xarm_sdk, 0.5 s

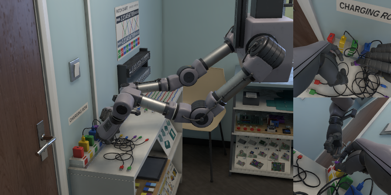R 682 97 111, 33 66 -67, 19 65 74, 0, tips 20 38 125, 21 54 122, 5 34 76, -11 32 67, -26 33 61. L 663 151 102, -9 -61 -79, -86 -35 37, 12, tips 15 -27 108, 23 -65 110, 5 -44 74, -11 -40 66, -27 -38 59. Base. Camera 402 1546 785, 6 -94 -34, -100 -6 -3
right.set_servo_cartesian([681.7, 97.0, 110.6, 132.3, 4.9, 158.1])
right.set_gripper_position(0)
right.move_thumb(19.9, 37.9, 124.8)
right.move_index(21.1, 53.8, 121.8)
right.move_middle(5.0, 34.1, 76.5)
right.move_ring(-10.6, 32.3, 67.1)
right.move_little(-26.0, 32.7, 60.7)
left.set_servo_cartesian([663.1, 151.1, 102.2, 154.9, -29.7, -55.0])
left.set_gripper_position(108)
left.move_thumb(15.4, -27.3, 108.4)
left.move_index(22.5, -65.3, 109.8)
left.move_middle(5.0, -43.7, 73.9)
left.move_ring(-11.3, -40.0, 65.8)
left.move_little(-27.1, -37.7, 59.4)
base.move(0.0, 0.0, 0.0)

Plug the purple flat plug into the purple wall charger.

right.set_servo_cartesian([682.5, 101.2, 111.4, 132.2, 4.8, 158.1])
right.move_thumb(23.7, 71.7, 106.8)
right.move_index(19.0, 31.8, 108.9)
right.move_middle(5.0, 33.7, 76.7)
right.move_ring(-10.1, 31.7, 67.9)
right.move_little(-26.3, 32.7, 60.8)
left.set_servo_cartesian([663.8, 155.1, 103.5, 155.0, -29.6, -55.1])
left.set_gripper_position(110)
left.move_thumb(15.4, -27.3, 108.3)
left.move_index(22.8, -65.8, 109.8)
left.move_middle(5.0, -43.7, 74.0)
left.move_ring(-11.3, -40.0, 65.9)
left.move_little(-27.1, -37.7, 59.5)
base.move(24.7, 112.6, -0.1)
